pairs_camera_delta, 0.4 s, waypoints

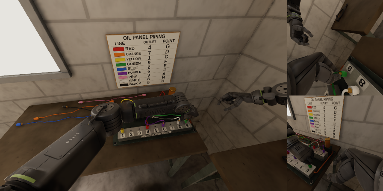R 399 54 526, -56 71 42, -28 -64 72, 17, tips 12 19 104, 13 60 105, 6 37 62, -8 34 55, -18 33 50. L 247 128 587, -1 53 85, -100 4 -4, 0, tips 12 -31 105, 14 -44 106, 5 -37 54, -8 -34 49, -18 -34 44. Base. Head 0 42. Camera 571, 0 -74 -67

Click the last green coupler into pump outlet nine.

R: position x=+0 y=+0 z=+1 grip=+1 thumb thumb_x=+0 thumb_y=+0 thumb_z=+0 index index_x=+0 index_y=+0 index_z=+0 middle middle_x=+0 middle_y=+0 middle_z=+0 ring ring_x=+0 ring_y=+0 ring_z=+0 little little_x=+0 little_y=+0 little_z=-1 | L: position x=-1 y=+6 z=+7 rotation rx=-0.1 ry=-0.1 rz=+0.1 grip=+1 thumb thumb_x=+2 thumb_y=-20 thumb_z=-8 index index_x=+4 index_y=+20 index_z=-9 middle middle_x=+0 middle_y=-1 middle_z=-2 ring ring_x=-1 ring_y=-2 ring_z=-2 little little_x=+0 little_y=+0 little_z=+0
